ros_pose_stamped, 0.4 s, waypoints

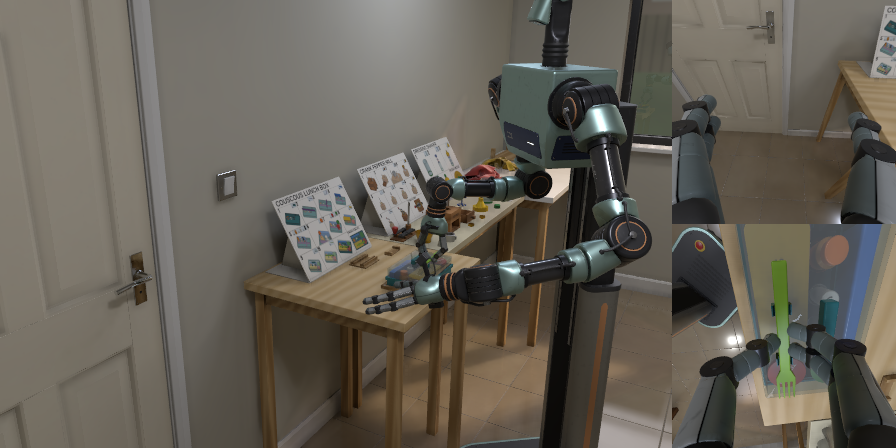R 286 -267 942, 6 -5 -100, 76 -65 8, 6, tips 0 -12 145, 12 11 146, -12 11 146. L 560 313 1082, 75 -58 -32, -62 -78 -4, 126, tips 0 75 145, 12 -74 147, -12 -74 147. Base. Camera 837 1584 1661, -12 -95 -30, -99 13 -1
right_pose: {position: {x: 0.2858, y: -0.2668, z: 0.9422}, orientation: {x: 0.907, y: 0.420, z: 0.017, w: 0.038}}
right_gripper: {position: 0.0058}
right_thumb: {thumb_x: 0.0000, thumb_y: -0.0120, thumb_z: 0.1448}
right_index: {index_x: 0.0115, index_y: 0.0109, index_z: 0.1461}
right_middle: {middle_x: -0.0115, middle_y: 0.0109, middle_z: 0.1461}
left_pose: {position: {x: 0.5601, y: 0.3128, z: 1.0818}, orientation: {x: 0.764, y: -0.277, z: 0.556, w: 0.177}}
left_gripper: {position: 0.1261}
left_thumb: {thumb_x: 0.0000, thumb_y: 0.0751, thumb_z: 0.1454}
left_index: {index_x: 0.0115, index_y: -0.0741, index_z: 0.1465}
left_middle: {middle_x: -0.0115, middle_y: -0.0741, middle_z: 0.1465}
base: {forward: 0.0000, left: 0.0000, turn_left: 0.000}

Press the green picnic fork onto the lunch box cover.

right_pose: {position: {x: 0.2863, y: -0.2660, z: 0.9352}, orientation: {x: 0.907, y: 0.420, z: 0.018, w: 0.038}}
right_gripper: {position: 0.0000}
right_thumb: {thumb_x: 0.0000, thumb_y: 0.0130, thumb_z: 0.1310}
right_index: {index_x: 0.0115, index_y: -0.0074, index_z: 0.1372}
right_middle: {middle_x: -0.0115, middle_y: -0.0075, middle_z: 0.1372}
left_pose: {position: {x: 0.5601, y: 0.3127, z: 1.0819}, orientation: {x: 0.763, y: -0.277, z: 0.556, w: 0.177}}
